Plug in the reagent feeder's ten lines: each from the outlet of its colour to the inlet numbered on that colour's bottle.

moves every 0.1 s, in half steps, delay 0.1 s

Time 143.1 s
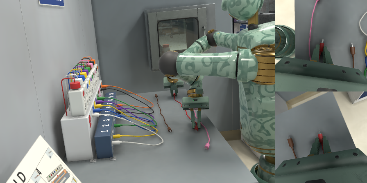C514 R543620687505587550600499491013e602540679 L552620553491587451402500519013e528543520

R491426479499482502500 L491428493500516500500
R488416470498474501500 L486418490500522500500
R484426460498468501500 L481424486501526502500
R480438451497464503500 L477436485501528502500
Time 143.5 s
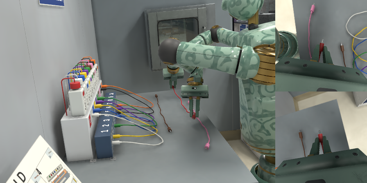C514 R541605682496587548600501506013e606535680 L549605551484587454405500531013e528532517

R477446442497462503500 L476446483499528502500
R477454433497464503500 L474454482499528502500
R476462421497464503500 L472460480501528502500
R473466410497464503500 L470466475501528502500
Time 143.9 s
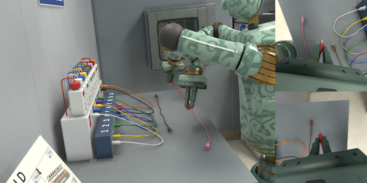C514 R536594669481588544594504533013e608531680 L544594548474587459414498551012e529519511

R473470401495464503500 L468470473501528502500
R472474397495464503500e458472478 L466474472502526501500e500474446
R473478395498466501500 L468478473502526501500e500480446
R473482393498468501500 L469482471499524502500e502482449
